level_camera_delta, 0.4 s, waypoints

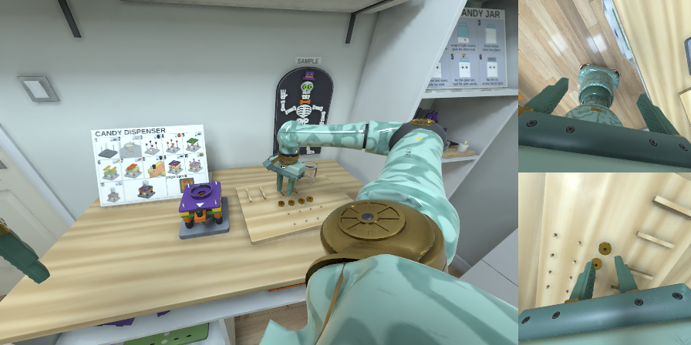R 93 390 506, -2 100 -1, -75 -1 66, 32. L -280 194 54, 0 100 0, 51 0 86, 110. Base. Head -60 32. Camera 479, 0 53 85, 100 0 0

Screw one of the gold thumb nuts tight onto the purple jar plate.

R574523511501478498500 L500500500500500500500 B500500500
